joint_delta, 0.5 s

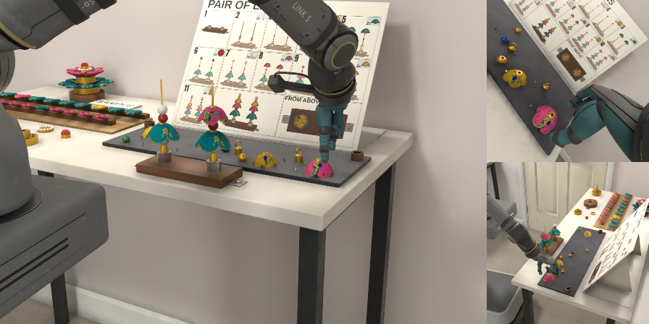R joints 71 55 45 84 -13 25 -42, 523 -292 50, 2 1 -100, 100 4 2, 35, tips 12 7 105, 13 72 106, 5 37 63. Torso joints 464. Camera -422 -512 344, 89 35 -31, 36 -93 0

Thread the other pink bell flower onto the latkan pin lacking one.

R497510497505496486496501t500500500i500500500m500499500
